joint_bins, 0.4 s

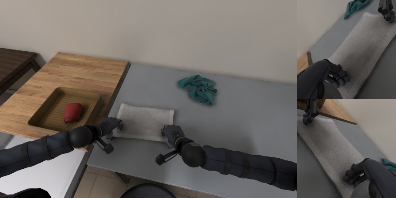R joints 32 42 -83 125 -5 -68 69, 380 -63 819, 13 5 -99, 92 37 14, 37, tips 15 21 124, 21 73 126, 4 73 125, -12 73 122, -28 75 109. L joints 15 59 -57 125 13 -46 47, 398 181 817, 8 -4 -100, -89 44 -9, 38, tips 15 -20 124, 21 -73 125, 4 -73 125, -12 -74 122, -28 -76 110. Torso joints 743. Base. Head 4 52. Camera 124 5 1448, 62 4 -79, 7 -100 0

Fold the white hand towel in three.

129 127 128 128 132 126 126 41 129 141 125 128 120 126 128 124 127 128 122 128 128 121 128 129 127 127 128 130 125 127 37 129 112 125 128 137 126 128 132 127 128 134 128 128 133 128 128 128 128 128 128 128
